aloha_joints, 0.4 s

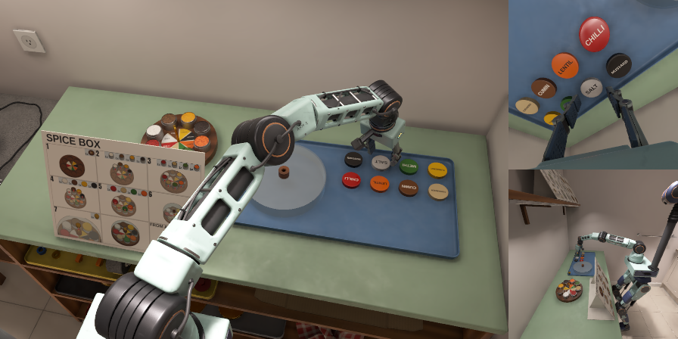R joints 16 78 -42 43 49 53 -19, 696 -380 53, 25 -15 -96, 47 88 -1, 60. Torso joints 395. Base. Camera -165 -257 1043, 59 18 -79, 22 -97 -6
[0.273, 1.362, -0.727, 0.751, 0.856, 0.926, -0.334, 0.43, 0.395, 0.000, 0.000, 0.000]

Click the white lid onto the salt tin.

[0.283, 1.401, -0.714, 0.729, 0.857, 0.902, -0.329, 0.43, 0.395, 0.000, 0.000, 0.000]
